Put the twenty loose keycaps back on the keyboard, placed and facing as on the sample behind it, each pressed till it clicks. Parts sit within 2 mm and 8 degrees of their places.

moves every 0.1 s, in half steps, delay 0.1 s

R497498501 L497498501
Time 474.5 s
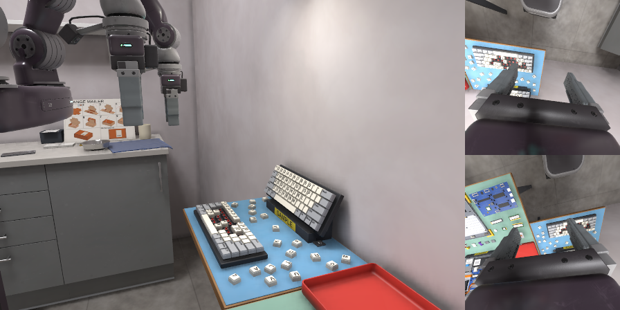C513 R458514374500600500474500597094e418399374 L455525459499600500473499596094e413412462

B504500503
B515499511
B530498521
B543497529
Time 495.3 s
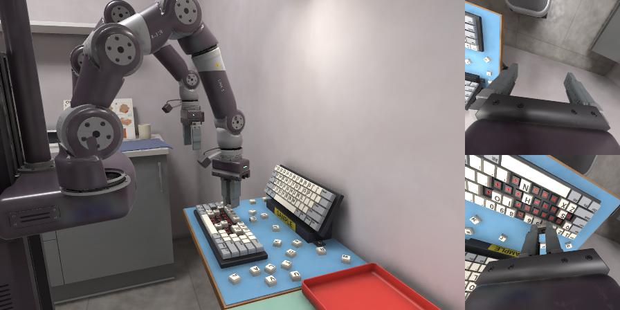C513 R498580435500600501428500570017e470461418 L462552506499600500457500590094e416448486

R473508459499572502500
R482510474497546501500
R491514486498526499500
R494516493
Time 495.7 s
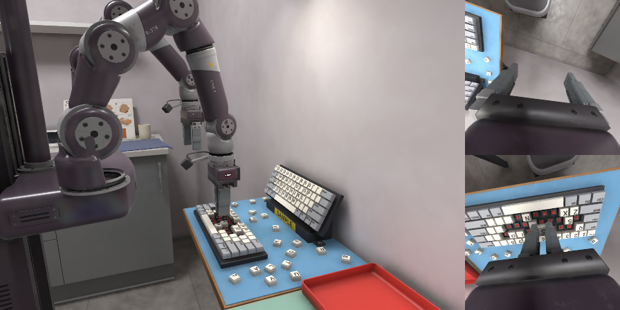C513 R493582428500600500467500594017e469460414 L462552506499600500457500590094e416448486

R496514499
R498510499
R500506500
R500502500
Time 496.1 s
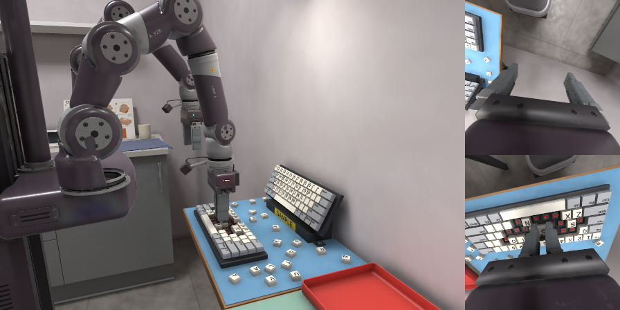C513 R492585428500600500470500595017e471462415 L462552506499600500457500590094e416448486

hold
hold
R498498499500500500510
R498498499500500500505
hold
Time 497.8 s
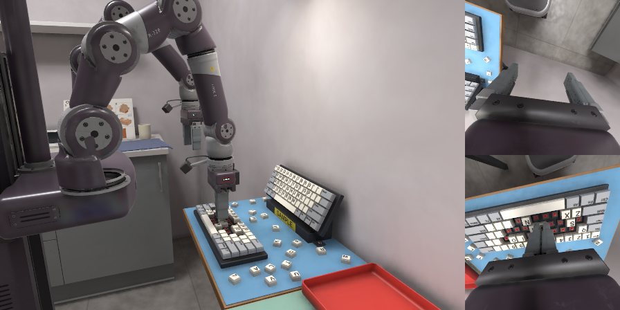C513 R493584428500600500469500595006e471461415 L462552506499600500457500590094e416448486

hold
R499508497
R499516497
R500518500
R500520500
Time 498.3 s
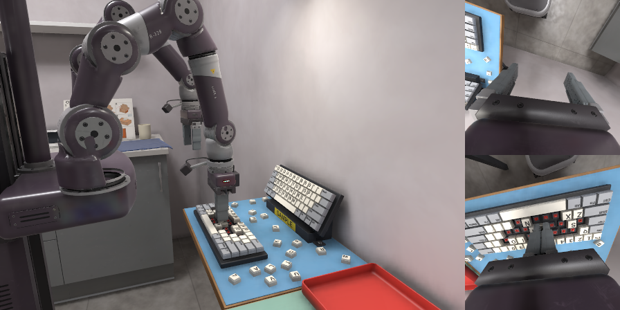C513 R492586428500600500469500595006e471462416 L462552506499600500457500590094e416448486

R500522500
hold
hold
R500502500
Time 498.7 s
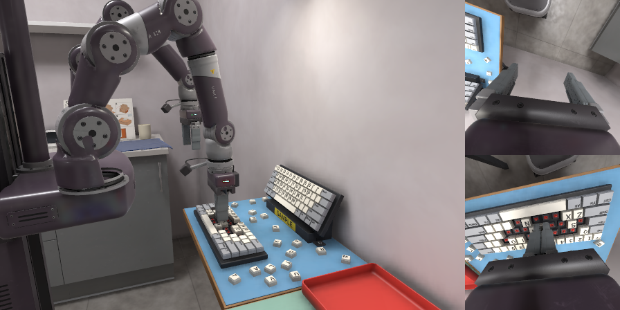C513 R492586428501600499469501595006e472463416 L462552506499600500457500590094e416448486

R502484501
R512476507502502501500
R523480513502504501518
R546498525500506500500
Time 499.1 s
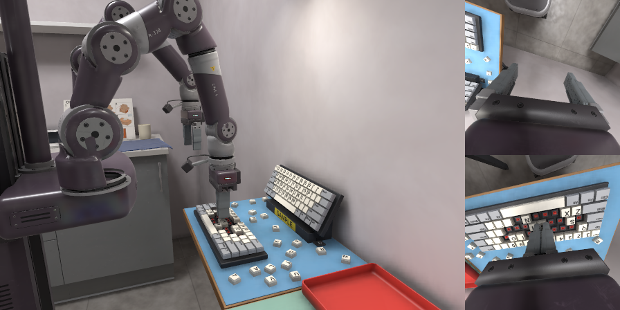C513 R494583428500600500470500595006e470461415 L463552506499600500457500590094e416448486

R568512535501508498500
R577524539501508498500
R571528537500508500500
R549520524500506500500
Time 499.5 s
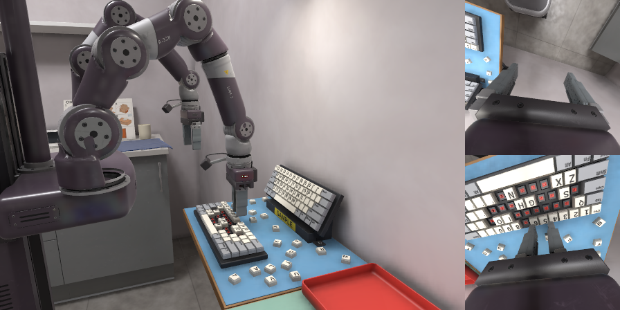C513 R507585435500600500475500597024e477466418 L463552506499600500457500590094e416448486

R527506513501504498500
R510500506
hold
R500498500
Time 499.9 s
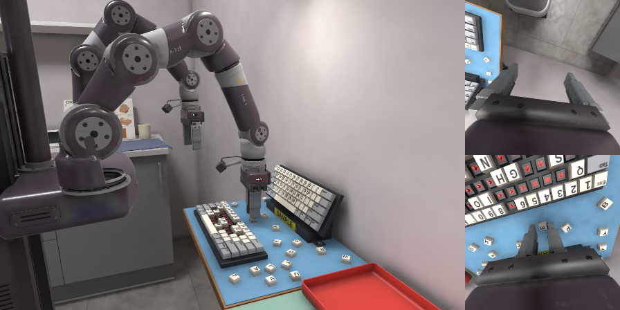C513 R514588438499600500478500598024e481471420 L462552506499600500457500590094e416448485

hold
hold
hold
R498508499
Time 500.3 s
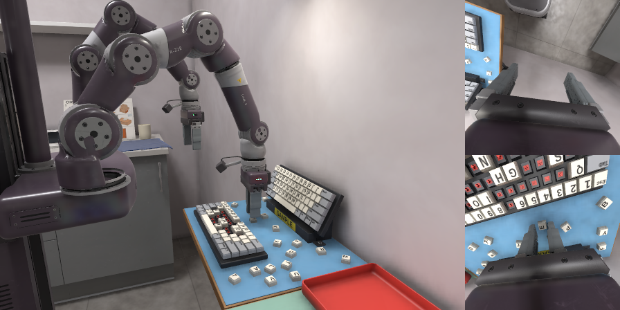C513 R514588438500600500478500598024e481471420 L462552506499600500457500590094e416448486

R496516499500502500500
R496516499
R498512499
R498508499
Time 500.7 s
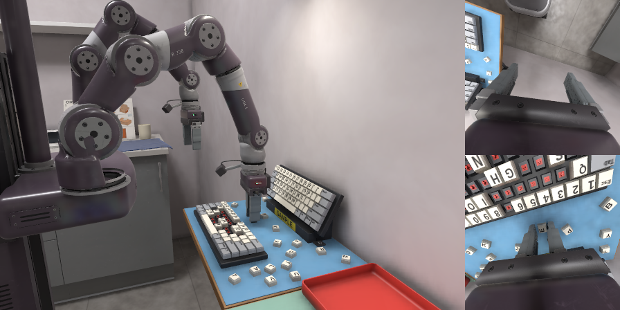C513 R514591438500600500479500598024e482473421 L462552506499600500457500590094e416448486

R499504497501500498490
hold
hold
hold
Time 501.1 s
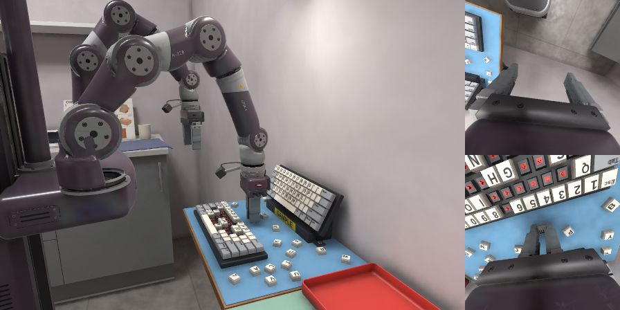C513 R514592438500600500479500598017e483474421 L462552506499600500457500590094e416448486

R498496499500500500496
R498484499
R498470499500496500500
R492460499500482500500
R483458500500464500500
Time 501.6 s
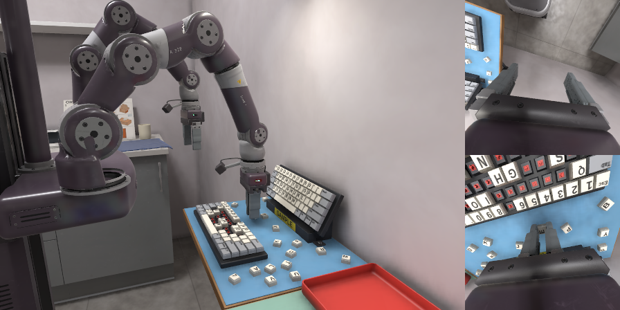C513 R514588438500600500476500597017e481472420 L462552506499600500457500590094e416448486

R468460500499432502500
R457466500499406502500
R452480501500392500500
R452494501500390500500
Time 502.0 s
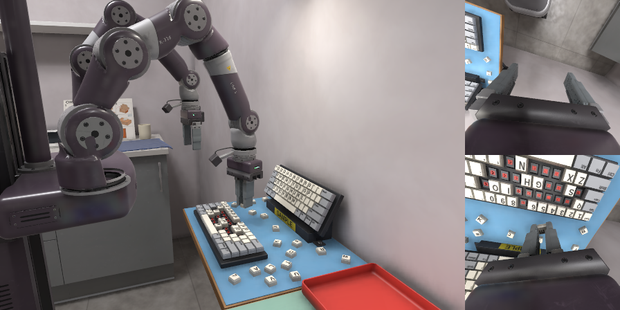C513 R507580439500600500429500571017e475465418 L462552506499600500457500590094e416448486

R452498501499390502500
R453500499499392502500
R460504499500408500500
R468508500500428500500
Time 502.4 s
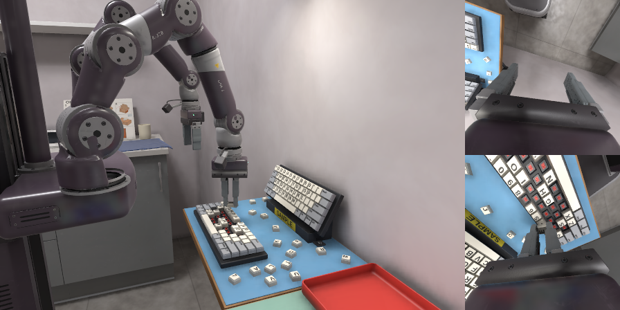C513 R497580439500600500400500499017e470462419 L462552506499600500457500590094e416448486

R480510501500456500500
R490514498500476500500
R494514498
R496514499
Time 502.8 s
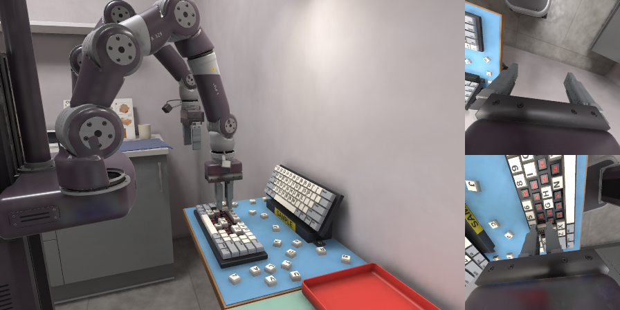C513 R494583439500600500405500470017e469462420 L462552506499600500457500590094e416448486

R498510499
R498508499
hold
hold
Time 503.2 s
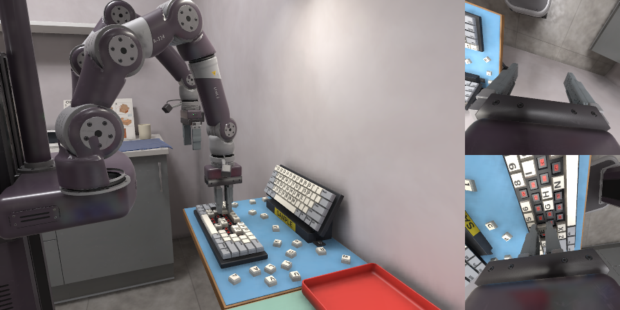C513 R494585439500600500405500470017e470464422 L462552506499600500457500590094e416448486

hold
R500498500
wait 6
R499500497500500500510
R498500499500500500505
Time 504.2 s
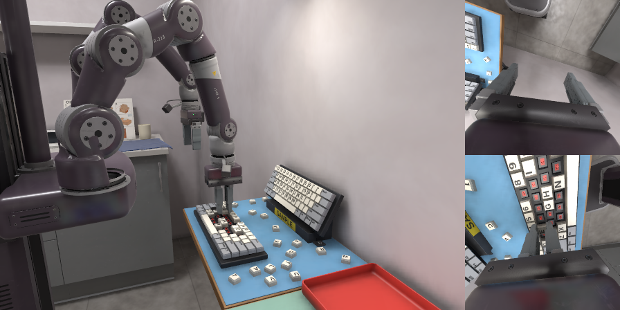C513 R494585440500600500405500470017e470464422 L462552506499600500457500590094e416448486

hold
hold
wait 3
R499494497
R499488497500500500486
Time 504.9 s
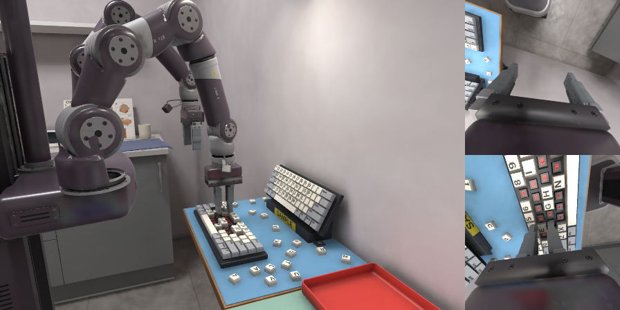C513 R494586440500600500405500470022e470464422 L462552506499600500457500590094e416448486

hold
R498496499
hold
R500500500
R498508499
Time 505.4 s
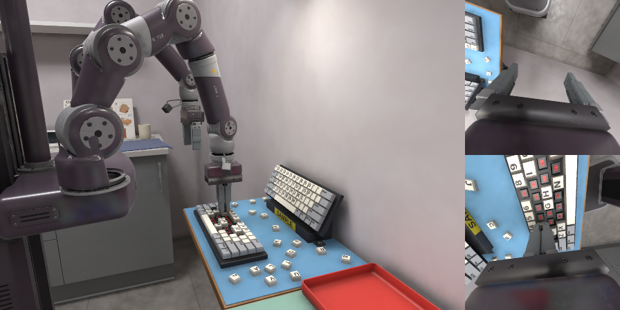C513 R494584439500600500405500470006e469463421 L462552506499600500457500590094e416448486

R498516499
R498518499
R500520500
R501522498
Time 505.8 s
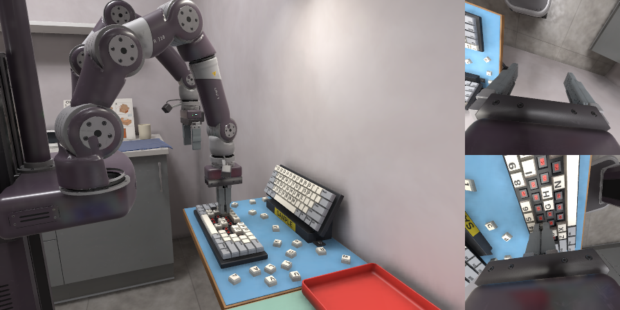C513 R494586439500600500405500470006e470465422 L462552506499600500457500590094e416448486

hold
hold
hold
R499502497
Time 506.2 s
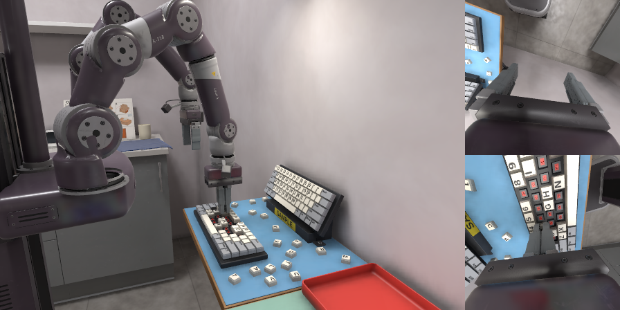C513 R494586439500600500405500470006e471465422 L462552506499600500457500590094e416448486

R500484500500498500500
R510476506500492500500
R525478514500482500518
R545496527500468500500
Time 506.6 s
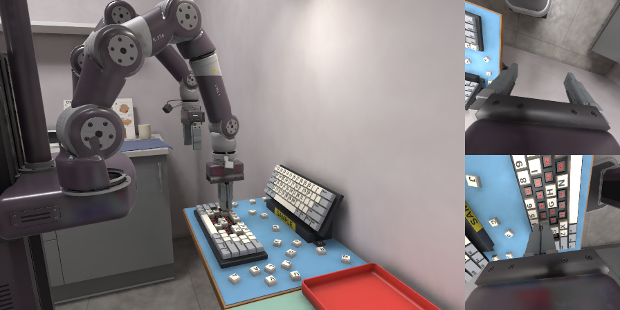C513 R496583441500600500406500466006e469463421 L463552506499600500457500590094e416448486

R565512537500458500500
R574526542500454500500
R568528540501454498500
R547518527501466498500
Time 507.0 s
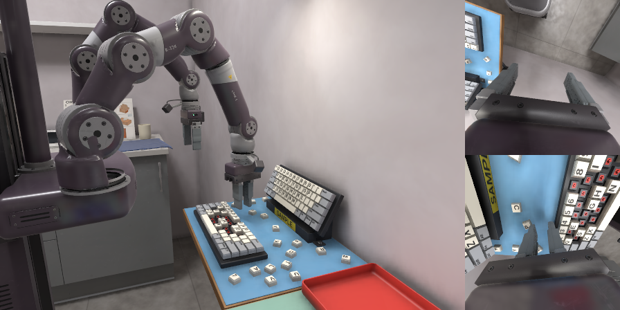C513 R509586448499600500420499440024e476470424 L463552506499600500457500590094e416448486

R526506515501482498500
hold
R502498501503498499500
hold
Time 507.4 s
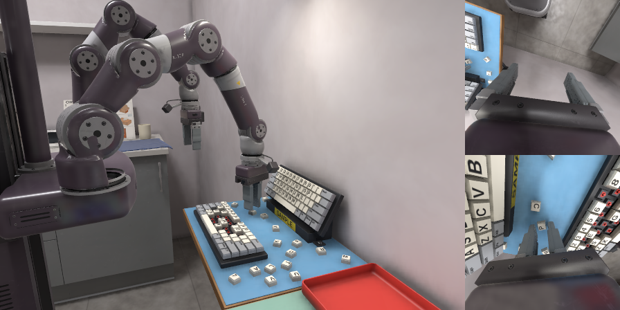C513 R514588451500600500428500430024e480474427 L462552506499600500457500590094e416448485

hold
R500508500
R500516500
R500518500
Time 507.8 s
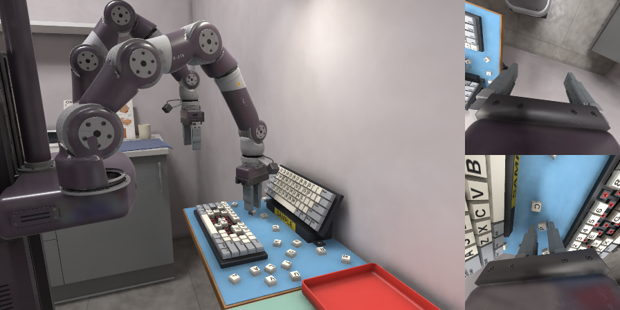C513 R515589451500600500429500430024e480475427 L462552506499600500457500590094e416448486

R498514499
R498508499
hold
hold
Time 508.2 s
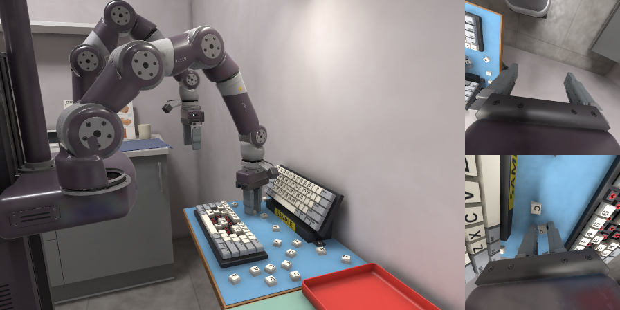C513 R515592451500600501429500430024e481477428 L462552506499600500457500590094e416448486

R498498499500500500490
hold
hold
hold
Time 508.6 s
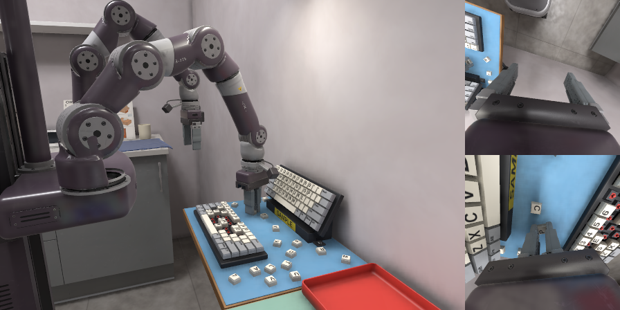C513 R515592451500600500429500430017e481477428 L462552506499600500457500590094e416448486

R499496497500500500496
R499484497
R497470497
R496460483500504500500
R491458464500510500500
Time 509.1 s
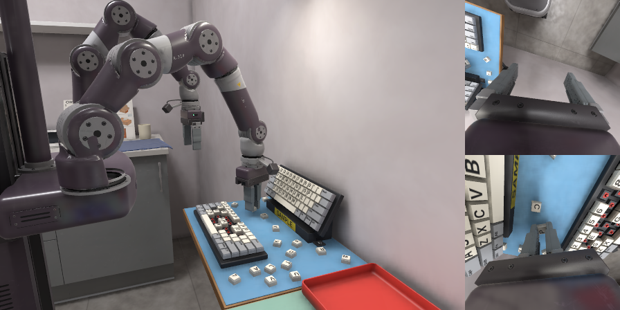C513 R515588451500600501428500430017e480475427 L462552506499600500457500590094e416448486

R483460435500520500500
R479466412498528499500
R475480400497530501500
R476494398497530501500
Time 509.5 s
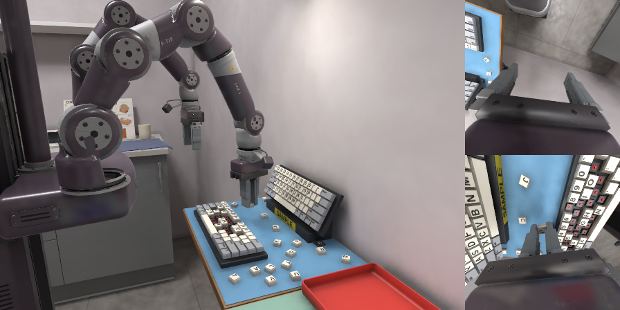C513 R511580436501600501418501442017e477466418 L462552506499600500457500590094e416448486

R474500397499532502500
R475500400499530502500
R477504416497526501500
R483508435498520499500
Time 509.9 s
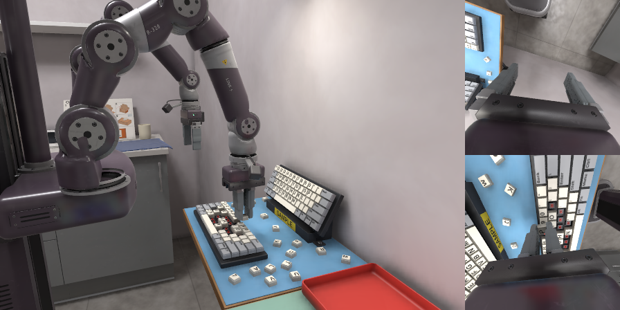C513 R506580415500600501408500461017e475461406 L462552506499600500457500590094e416448486

R489512457498514499500
R494514476
R496516490
R499514497
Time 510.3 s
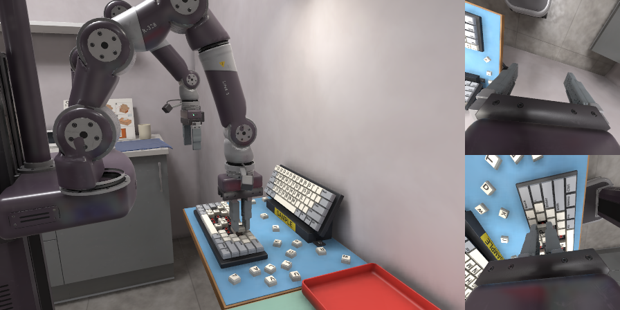C513 R504583408500600500405500469017e476461401 L463552506499600500457500590094e416448486

R498510499
R497508501
hold
hold
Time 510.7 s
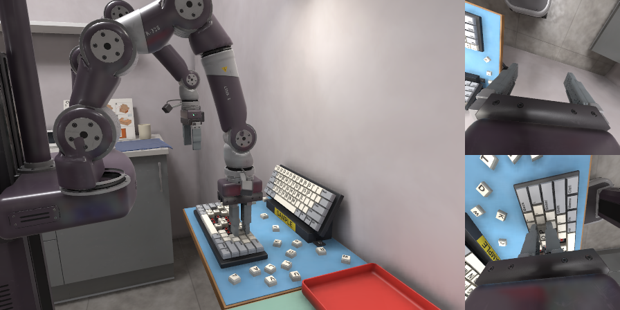C513 R504586407500600500405500469017e478463401 L462552506499600500457500590094e416448486

hold
R498498499500502500510
R498498499500502500505
hold
hold
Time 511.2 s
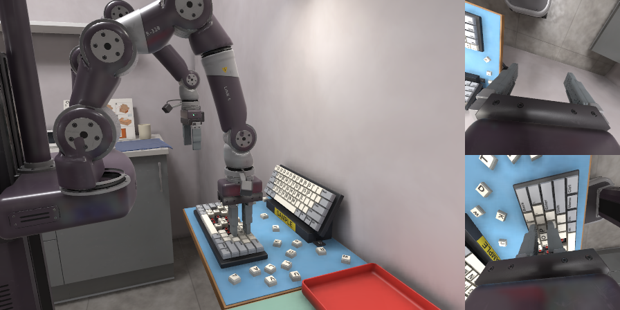C513 R504586408500600500405500470022e478463402 L462552506499600500457500590094e416448486

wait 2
R498494499
R498488499500500500486
hold
R498496499
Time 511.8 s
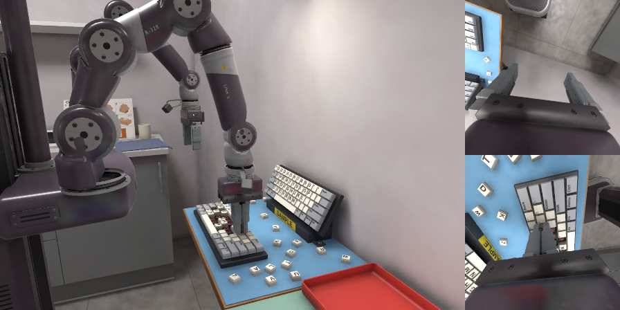C513 R504584408500600500405500470006e477462401 L462552506499600500457500590094e416448486

hold
hold
R498508499
R498516499
R500518500
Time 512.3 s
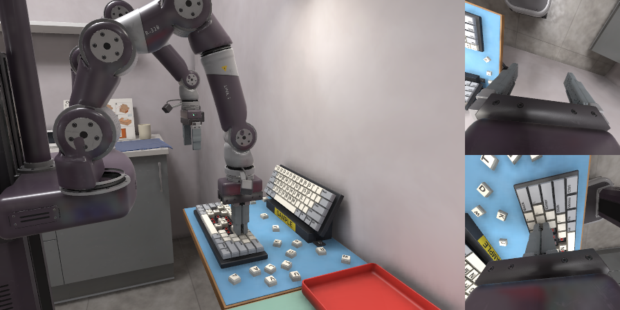C513 R504585407500600500405500470006e477463401 L462552506499600500457500590094e416448486

R500520500
R498522499
hold
hold
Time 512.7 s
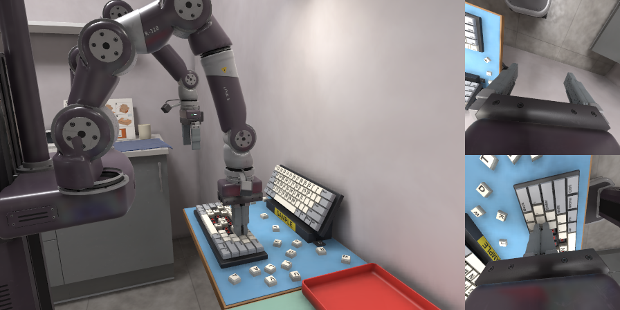C513 R504586407500600500405500470005e478464402 L462552506499600500457500590094e416448486

R498502499
R501484498
R515476495502506501500
R533478487504514500518
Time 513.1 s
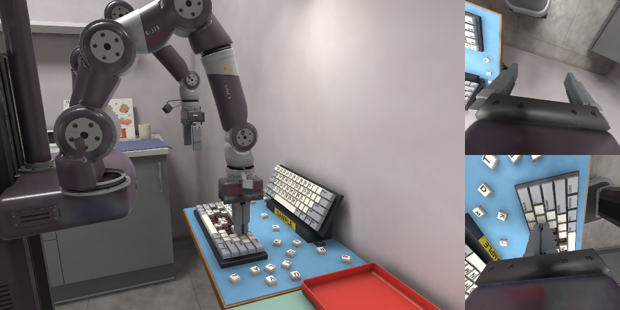C513 R505584407500600500405500470006e477463401 L463552506499600500457500590094e416448486

R561488477506526500500
R590494469506536500500
R605498464508540501500
R605498464508540501500
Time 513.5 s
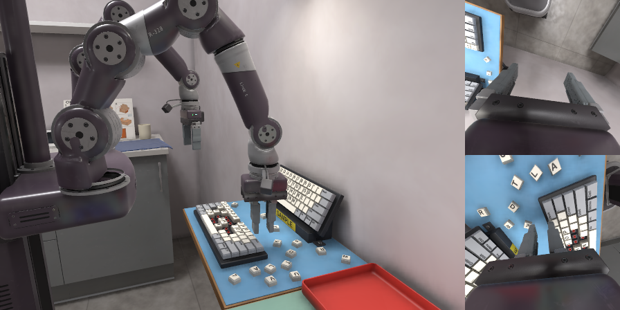C513 R520582402499600505400500491024e482464396 L462552506499600500457500590094e416448486

R603498463509542499500
R603500463510544497500
R605512464508542497500
R602522465509540495500
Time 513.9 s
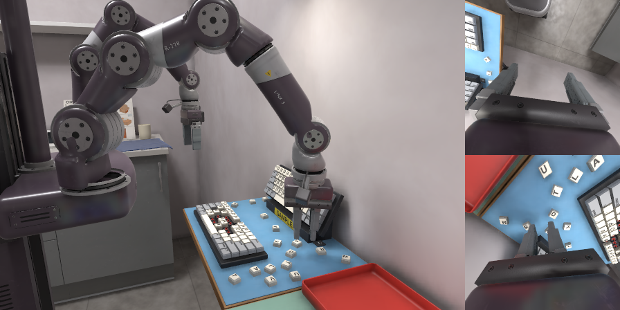C513 R542582394502599512402499521024e492473389 L462552506499600500457500590094e416448486

R585524471506534496500
R562520479504526495500
R537510487501518496500
R520502493501510496500
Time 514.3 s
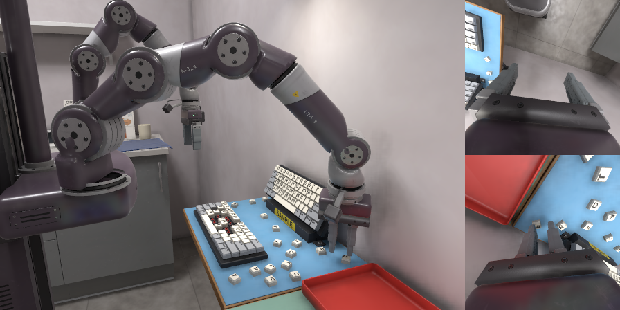C513 R558587388506599515410499543024e500485384 L463552506499600500457500590094e416448486

hold
hold
hold
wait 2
R499496502
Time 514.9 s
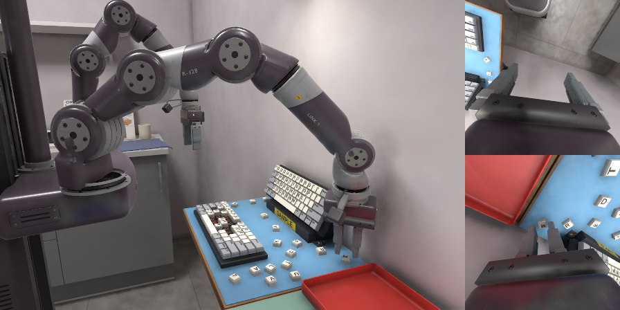C513 R560587387508598516411500545024e501487383 L463552506499600500457500590094e416448486

hold
hold
hold
R497508501
R497518501
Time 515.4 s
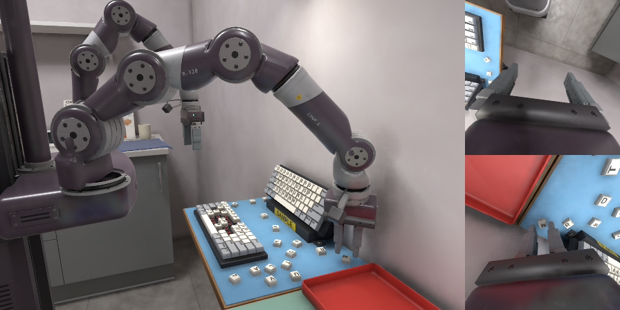C513 R560587387508598516411500545024e501487384 L463552506499600500457500590094e416448486

R497518501
R498512499
R498508499
R497504501500500500490
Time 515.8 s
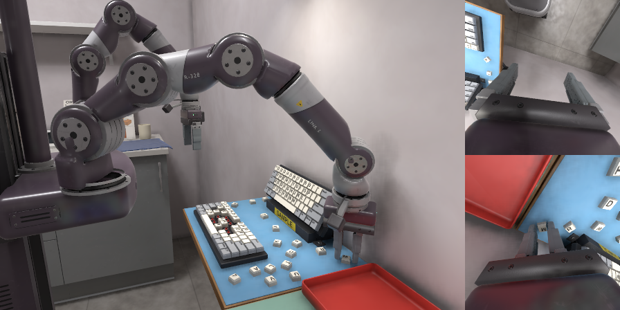C513 R560591387508598516411500545024e502489383 L463552506499600500457500590094e416448486

hold
hold
hold
R498494499500500500495
R498482499
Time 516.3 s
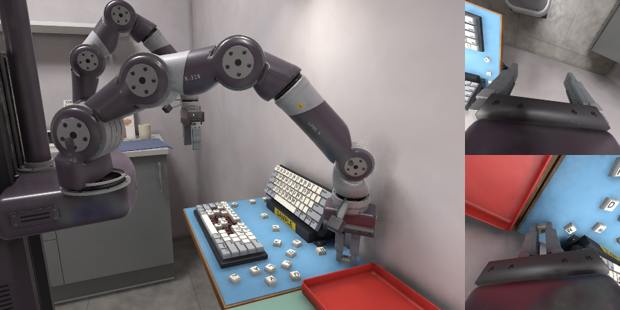C513 R560592387508598516411500545017e502490384 L463552506499600500457500590094e416448486

R496468500
R480458507500506500500
R462454515500512500500
R431456527500522500500
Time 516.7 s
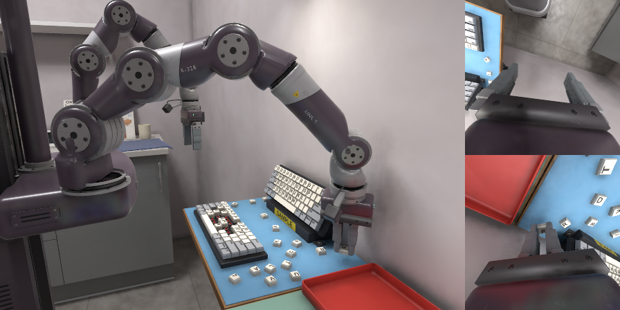C513 R558585388508598515412500548017e500485384 L463552506499600500457500590094e416448486

R405464538500530500500
R391478541499534502500
R387490541501534503500
R389498542501534503500
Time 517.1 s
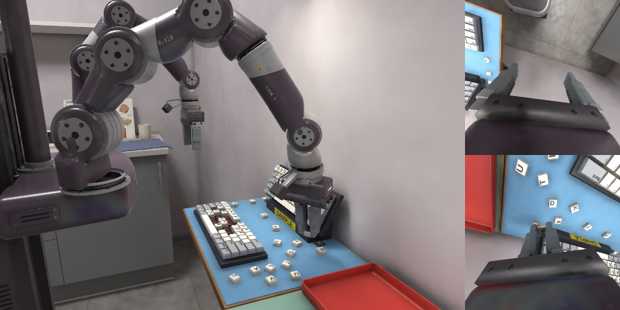C513 R539579396512598513425501566017e489470389 L462552506499600500457500590094e416448486

R389500542499536502500
R389500540499536502500e457462532 Le500502500
R391500541502536501500
R391500543502536501500
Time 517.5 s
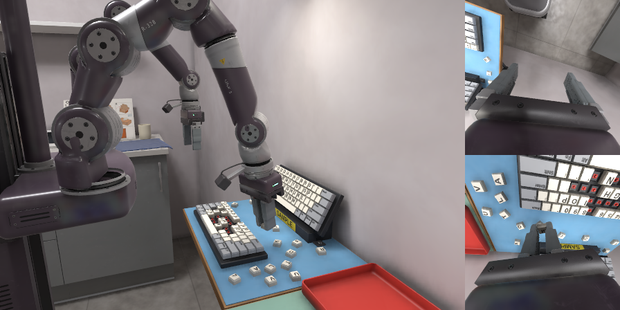C513 R516579405515598509444501583017e478461395 L462552506499600500457500590094e416448486

R394500540501534503500
R409502533501528503500
R430506524502522501500
R453512516500514500500
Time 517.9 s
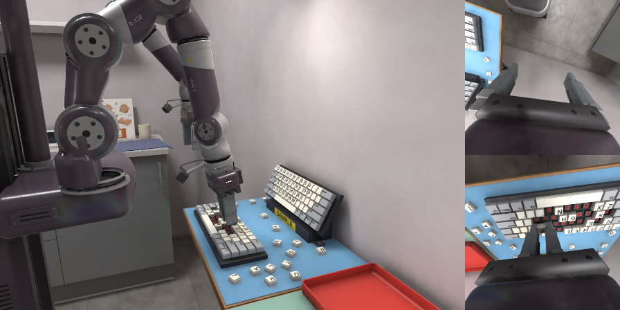C513 R496580413517598506464500593017e468457402 L462552506499600500457500590094e416448486

R473516509499508502500
R490516504
R497514501
R498510499
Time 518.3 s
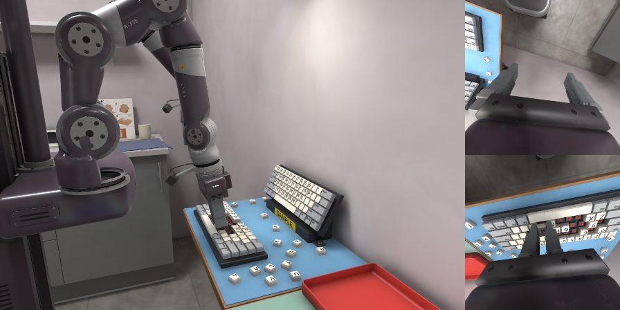C513 R492584415516599505470500595017e465459405 L463552506499600500457500590094e416448486

R498506499
hold
hold
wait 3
R499500497
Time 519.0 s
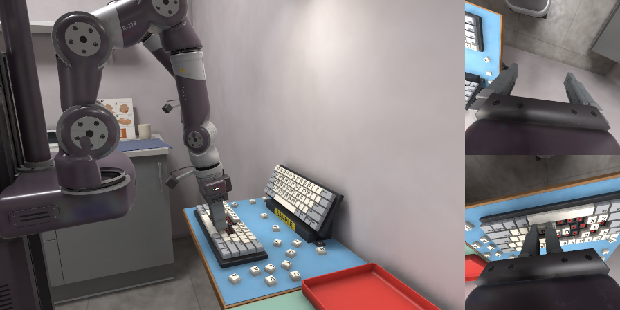C513 R492585415516599505470500595017e465461405 L462552506499600500457500590094e416448486

hold
hold
hold
R498498499501500498510
R498498499501500498504
